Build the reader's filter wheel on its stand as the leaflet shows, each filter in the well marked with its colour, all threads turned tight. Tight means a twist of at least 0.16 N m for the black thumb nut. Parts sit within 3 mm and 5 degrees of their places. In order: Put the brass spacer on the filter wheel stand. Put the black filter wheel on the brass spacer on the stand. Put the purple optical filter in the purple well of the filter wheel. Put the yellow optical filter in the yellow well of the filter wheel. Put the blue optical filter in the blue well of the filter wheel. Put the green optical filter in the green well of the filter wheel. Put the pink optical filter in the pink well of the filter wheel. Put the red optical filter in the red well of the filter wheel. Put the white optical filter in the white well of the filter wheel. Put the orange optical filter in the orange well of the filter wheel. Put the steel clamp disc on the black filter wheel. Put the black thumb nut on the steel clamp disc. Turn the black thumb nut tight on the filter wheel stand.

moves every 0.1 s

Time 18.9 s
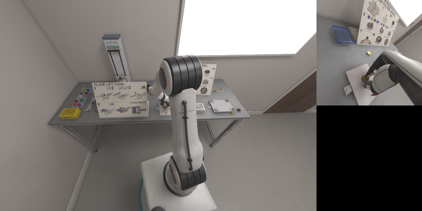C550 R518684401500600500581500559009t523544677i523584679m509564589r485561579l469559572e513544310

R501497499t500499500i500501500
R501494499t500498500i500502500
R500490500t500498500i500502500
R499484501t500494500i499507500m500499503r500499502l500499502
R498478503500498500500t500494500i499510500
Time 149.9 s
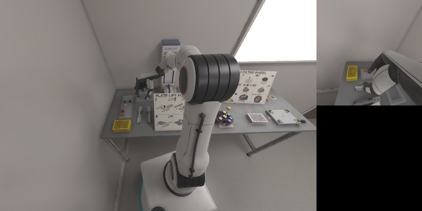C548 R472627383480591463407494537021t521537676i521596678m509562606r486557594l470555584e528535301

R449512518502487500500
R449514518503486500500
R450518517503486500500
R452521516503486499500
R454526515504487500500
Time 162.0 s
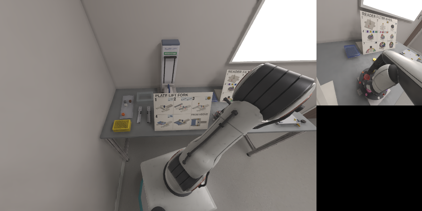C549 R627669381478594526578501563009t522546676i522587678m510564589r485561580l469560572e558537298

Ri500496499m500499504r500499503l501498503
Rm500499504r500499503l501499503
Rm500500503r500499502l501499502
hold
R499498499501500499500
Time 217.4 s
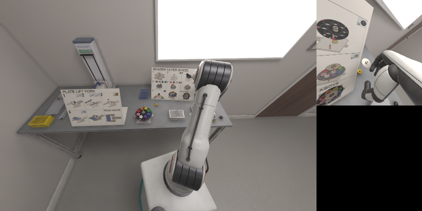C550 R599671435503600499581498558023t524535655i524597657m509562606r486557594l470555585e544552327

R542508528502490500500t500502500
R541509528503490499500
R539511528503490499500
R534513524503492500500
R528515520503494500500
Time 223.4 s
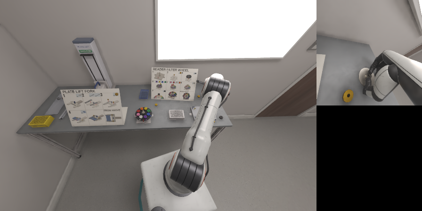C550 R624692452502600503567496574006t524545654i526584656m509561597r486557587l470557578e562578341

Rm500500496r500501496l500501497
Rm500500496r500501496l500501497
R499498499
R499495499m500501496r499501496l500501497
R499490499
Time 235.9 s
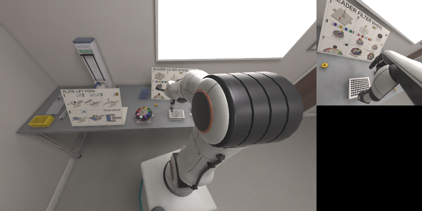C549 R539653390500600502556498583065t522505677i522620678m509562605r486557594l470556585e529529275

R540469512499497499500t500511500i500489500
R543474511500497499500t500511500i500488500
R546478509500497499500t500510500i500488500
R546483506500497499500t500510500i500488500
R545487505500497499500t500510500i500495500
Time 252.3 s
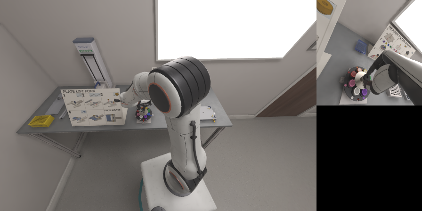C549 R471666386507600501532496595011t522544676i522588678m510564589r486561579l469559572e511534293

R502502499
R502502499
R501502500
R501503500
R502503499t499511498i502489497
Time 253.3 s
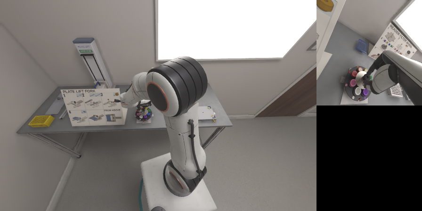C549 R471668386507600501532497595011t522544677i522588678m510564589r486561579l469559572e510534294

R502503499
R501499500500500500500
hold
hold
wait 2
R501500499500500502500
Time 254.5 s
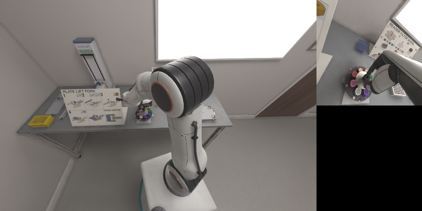C549 R471667386500600500533500594011t522544677i522588678m510564589r486561579l469559572e512533293

Rt501507498i501493498m500500501r500500501l500500501
Rt500499500i500501500m500500502r500499502l500499502
Rt499495500i500505500m500499504r500499503l501499503
Rt495496500i505504500m500499504r500499503l501499503
Rt488500500i511500500m500500504r500500503
Rt483506500i516494500m500500503r500500503l500500502
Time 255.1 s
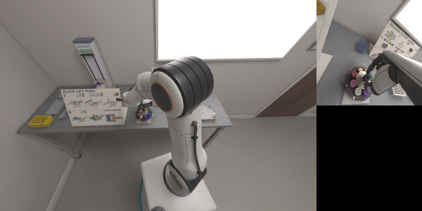C549 R471668386500600500533500594016t513540677i530591678m510564594r486560584l469558575e512533293

Rt484509500i515491500
Rt492510500i508491500m500500502r500499502l501500502
Rt501510500i500491499
Rt507510499i494490498m500500502
Rt509506500r500500501
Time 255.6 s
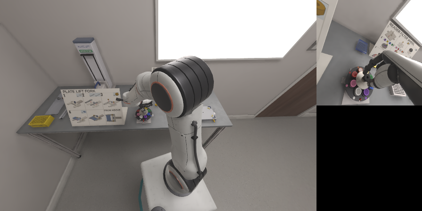C549 R471668386500600500533500594000t504552677i539580679m510563597r486559586l470558578e512533293

Ri495494498l500499501
Rt508503500i495495498
Rt510503499i494495497r500500501
Rt511503498i493495497m500500501
Rt512504498i492495497
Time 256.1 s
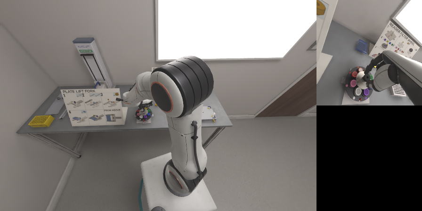C549 R471668386500600500533500594006t509547677i533585679m510563598r486559587l469557579e512533293

Rt513505498i492494497
R501499499t513507498i493493497
Rt511508498i494492497
Rt506500500i496500500
Rt503498500i498502500
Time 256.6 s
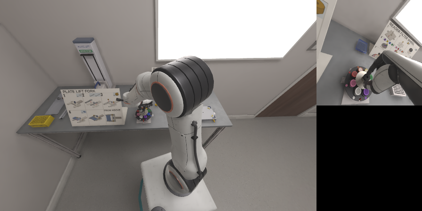C549 R471668386501600500533500594012t520543677i522589679m510563598r486559588l469557579e512533293

Rt502496500i500504500
Rt499497500i502503500
Rt492499500i509500500
Rt485504500i515496500
Rt483509500i516492500
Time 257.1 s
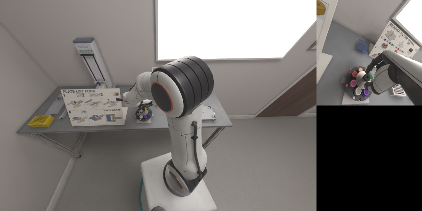C549 R471668386500600500533500594014t510541678i534589679m510563599r486559588l469557579e512533293

Rt488510499i510491499
Rt497510499i502491499
Rt505510499i496491498
Rt508509500i494490498
Rt508505500i495492498
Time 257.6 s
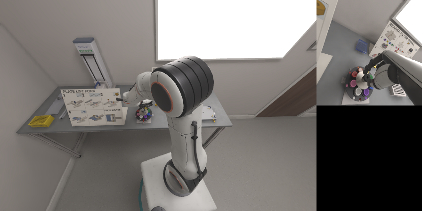C549 R471668386500600500533500594000t504552677i539582679m510563599r486559588l469557579e512533293

Rt508504500i495493498l501500501
Rt510503499i495494497
Rt510503499i493494497
Rt511503499i492494497
Rt512504498i492493497
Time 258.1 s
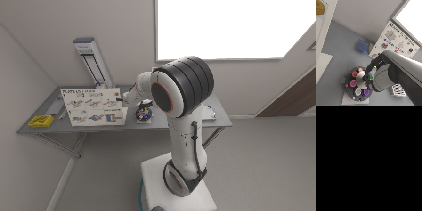C549 R471668386500600500533500594007t511547677i531586679m510563599r486559588l470557579e512533293

Rt512505498i492493497
Rt511507498i494492497
Rt509508498i495491497
Rt504498500i498501500
Rt502496500i499504500
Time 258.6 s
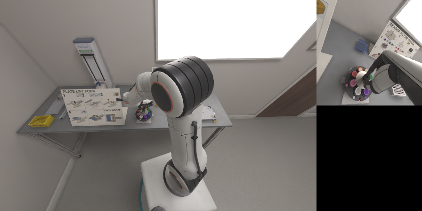C549 R471668386501600500533500594012t521543677i522589679m510563599r486559588l470557579e512533293

R500499500t500496500i501504500
Rt495498500i506502500
Rt487502500i513498500
Rt482507500i516493500
Rt485509500i514491500
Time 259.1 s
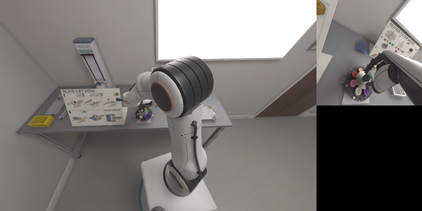C549 R471668386500600500533500594011t506543678i538587679m510563599r486559588l470557579e512533293

Rt494509499i505491499
Rt503510499i498491498
Rt508510499i494490498
Rt508505500i495493498
Rt507504500i495494498
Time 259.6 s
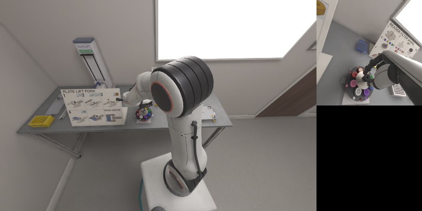C549 R471668386500600500533500594000t505552677i538581679m510563599r486559588l470557579e512533293

Rt508503500i495495498
Rt510503499i494495497
Rt511503498i493495497
Rt512504498i492495497
Rt512505498i492494497
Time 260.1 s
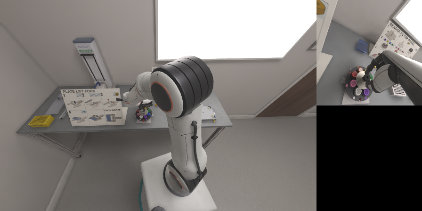C549 R471668386501600500533500594008t512545677i530586679m510563599r486559588l470557579e512533293

Rt512507498i493493497
Rt511508498i495492498
Rt505500500i496500500
Rt503497500i498503500
Rt502496500i500504500
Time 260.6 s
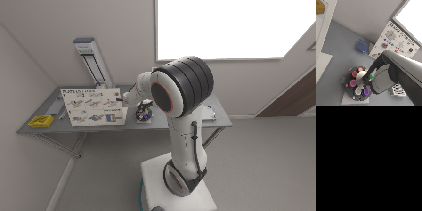C549 R471668386501600500533500594015t520541677i522590679m510563599r486559588l470557579e512533293

Rt498497500i503503500
Rt490501500i510500500
Rt484506500i516495500
Rt484509500i516491500
Rt490510499i509491499
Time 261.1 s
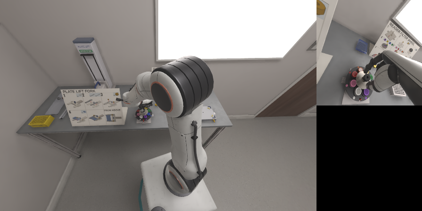C549 R471668386500600500533500594008t504545678i540585679m510563599r486559588l470557579e512533293

Rt499509499i501491498
Rt506510499i495491498
Rt508509500i494490498
Rt508505500i495493498
R501500499t509504500i495494498
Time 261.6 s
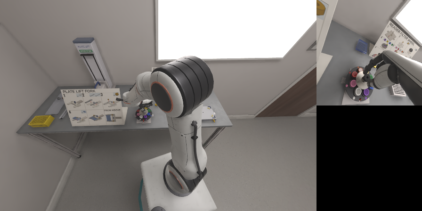C549 R471668386500600500533500594000t504551677i539582679m510563599r486559588l470557579e512533293

Rt510503499i494494497
Rt512503499i493495497
Rt512503498i492494497
Rt513505498i492494497
Rt512506498i492492497
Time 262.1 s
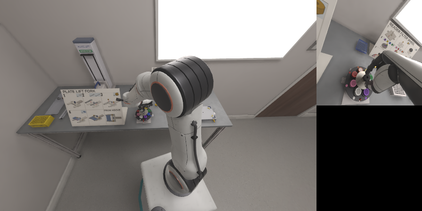C549 R471668386501600500533500594009t515545677i528587679m510563599r486559588l470557579e512534293

Rt511508498i494492497
Ri496491498
Rt503498500i498501500
Rt501495500i499504500
Rt499495500i501504500
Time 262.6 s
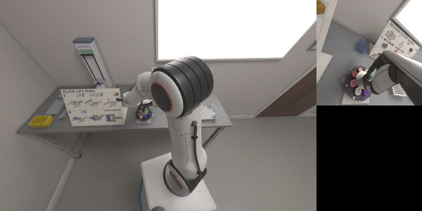C549 R471668386500600500533500594015t521541677i522590678m510563599r486559588l470557579e512534293

Rt493498500i507502500
Rt486504500i514497500
Rt483508500i517492500
Rt487510500i512491500
Rt496509499i504491499
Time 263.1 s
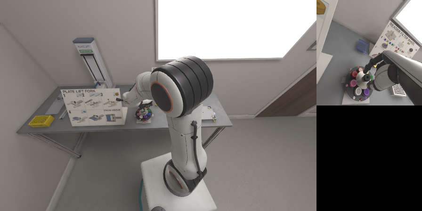C549 R471668386500600500533500594005t502547678i541584679m510563599r486559588l470557579e512534293

Rt504510499i497491498
Rt508510499i495490498
Rt508505500i495493498
Rt507504500i495494498
Rt508503499i494495497
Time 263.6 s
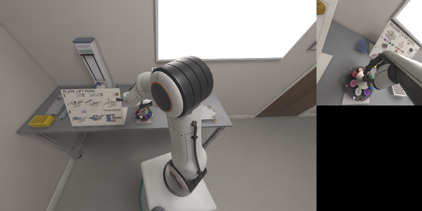C549 R471668386500600500533500594000t506551677i538582679m510563599r486559588l470557579e512534293

Rt510503499i494495497
Rt511503498i493495497
Rt512504498i492495497
Rt513505498i492494497
Rt512507498i493493497
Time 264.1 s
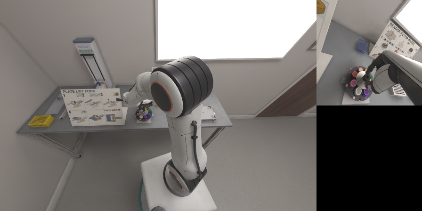C549 R471668386501600500533500594010t516544677i527587678m510563599r486559588l470557579e512534293

Rt510508498i495492498
Rt505500500i497500500
Rt503497500i499503500
Rt501496500i500504500
Rt496498500i504503500
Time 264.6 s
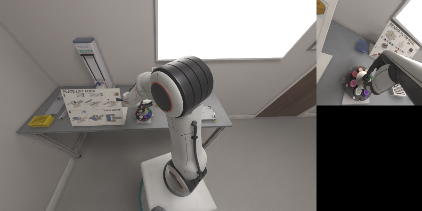C549 R471668386500600500533500594016t521540677i523591678m510563599r486559588l470557579e512534293

Rt488501500i511499500
Rt483506500i516494500
Rt484509500i515491500
Rt492510499i507491499
Rt501510499i499491498
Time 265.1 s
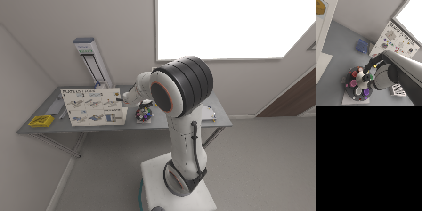C549 R471668386500600500533500594003t502549677i541582678m510563599r486559588l470557579e512534293

Rt508510499i495490498
Rt509506500i495492498
Ri495493498
Rt509504500i495494498
R501500499t510503499i494495497
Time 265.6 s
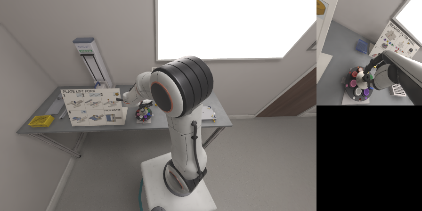C549 R471668386500600500533500594002t505550677i537583679m510563599r486559588l470557579e512534293

Rt512503499i493495497
Rt513504498i492495497
Rt513505498i492493497
Rt512506498i492492497
Rt510508498i494491497
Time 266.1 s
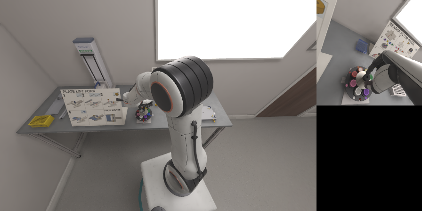C549 R471668386501600500533500594011t518544677i525588678m510563599r486559588l470557579e512534293

Rt505499500i495499500
Rt503498500i499502500
Rt501495500i500504500
Rt499497500i503503500
Rt491499500i508500500
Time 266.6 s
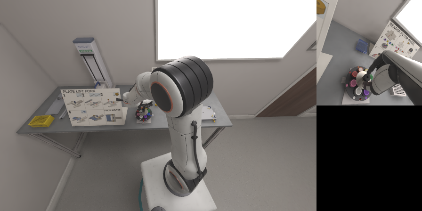C549 R471668386500600500533500594017t520539677i524592679m510563599r486559588l470557579e512534293

Rt484505500i514496500
Rt483509500i516492500
Rt489510499i511491499
Rt498509500i503491499
Rt505509499i496490498
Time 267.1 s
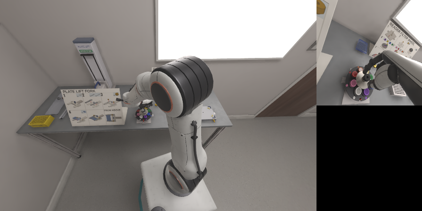C549 R471668386500600500533500594001t503550677i541581678m510563599r486559588l470557579e512534293

Rt508509499i494490498
Rt508505500i495493498
Rt508503500i495494498
Rt509503500i495495498
Rt510503499i493495497
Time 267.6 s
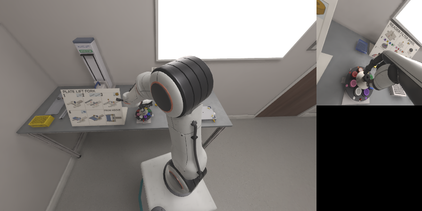C549 R471668386500600500533500594002t508550677i536583679m510563599r486559588l470557579e512534293

Rt511503498i492495497
Rt512504498i492495497
Rt512506498i493493497
Rt511507498i494492497
Rt509508498i495492498
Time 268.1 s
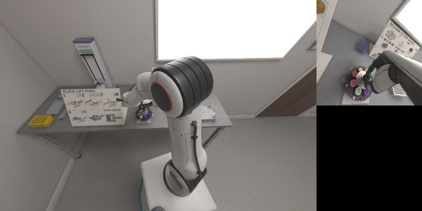C549 R471668386501600500533500594011t518543677i525587678m510563599r486559588l470557579e512534293

Rt504499500i496501500
Rt502496500i498504500
Ri501504500
Rt495498499i506502499
Rt487502500i513498500
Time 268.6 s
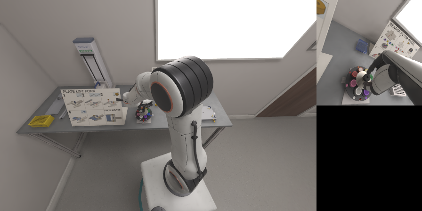C549 R471668386500600500533500594017t518540677i526591678m510563599r486559588l470557579e512534293

Rt482507500i516493500
Rt485509500i514492500
Rt494510499i506491499
Rt503510499i499491498
Rt507510499i494490498
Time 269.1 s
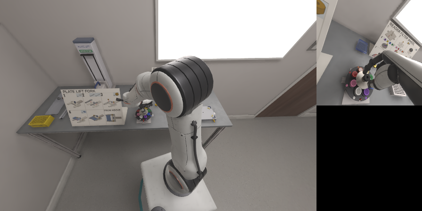C549 R471668386500600500533500594000t504551677i541581678m510563599r486559588l470557579e512534293

Rt508506500i494493498
Rt508504500
Rt509504500i495494498
Rt510503499i494495497
Rt512503499i493495498
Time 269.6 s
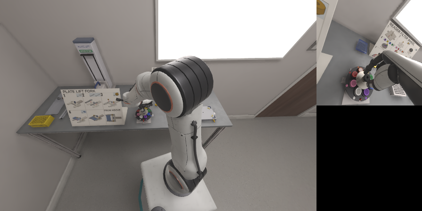C549 R471668386500600500533500594004t507549677i535584679m510563599r486559588l470557579e512534293

Rt513504498i492495497
Rt513505498i492493497
Rt512507498i492492497
Rt510508498i494491497
Rt505500500i496500500
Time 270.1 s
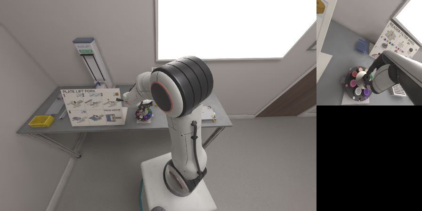C549 R471668386501600500533500594011t520544677i522588678m510563599r486559588l470557579e512534293

Rt503497500i499502500
Rt501496500i500504500
Rt498497500i504502500
Rt490500500i510500500
Rt484505500i516495500
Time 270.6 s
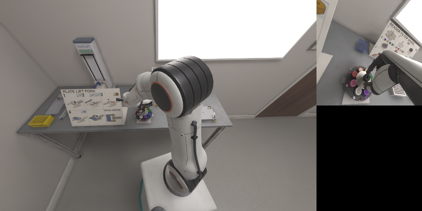C549 R471668386500600500533500594016t515540677i529591679m510563599r486559588l470557579e512534293

Rt483509500i516492500
Rt490510499i509491499
Rt499510499i501491498
Rt506510499i495490498
Rt508509500i494490498
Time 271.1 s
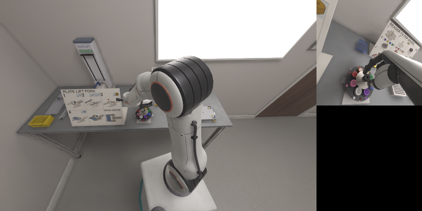C549 R471668386500600500533500594000t504552677i540581678m510563599r486559588l470557579e512534293

R501500499t508504500i495493498
Rt508503500i495494498
Rt509503499i494495497
Rt510503499i493495497
Rt511503498i492495497
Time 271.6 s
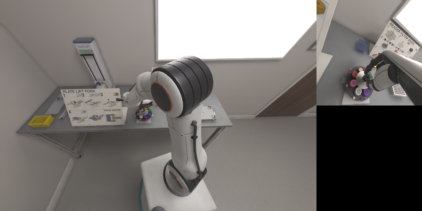C549 R471668386500600500533500594005t509548677i534585679m510563599r486559588l470557579e512534293

Rt512504498i492494497
Rt512505498i492493497
Rt511507498i494492497
Rt509508498i496491498
Rt504498500i498501500
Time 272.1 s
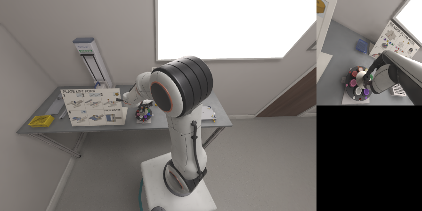C549 R471668386501600500533500594011t520543677i523588679m510563599r486559588l470557579e512534293

Rt502495500i499504500
Rt499496500i501504500
Rt493498500i507502500
Rt486504500i514497500
Rt483508500i517492500
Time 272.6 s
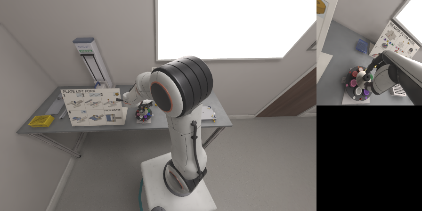C549 R471668386500600500533500594015t511541677i533590679m510563599r486559588l470557579e512534293

Rt487510500i512491500
Rt495509499i504491499
Rt504510499i497491498
Rt507510499i494490498
Rt508505500i495493498
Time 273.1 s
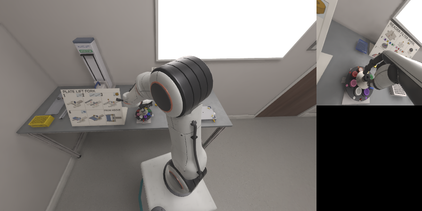C549 R471668386500600500533500594000t504552677i539581679m510563599r486559588l470557579e512534293

Rt508504500i495494498
Rt509503499i495495497
Rt510503499i493495497
Rt511503499i492495497
Rt513504499i492494498
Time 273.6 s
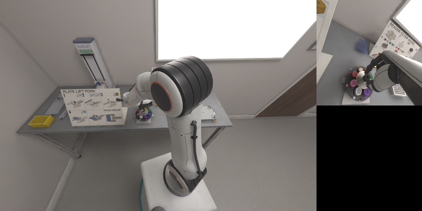C549 R471668386500600500533500594006t509548677i533585679m510563599r486559588l470557579e512534293

Rt513505498i492493497
Rt512507498i493492497
Rt510508498i495491497
Rt504499500i497500500
Rt502496500i499503500
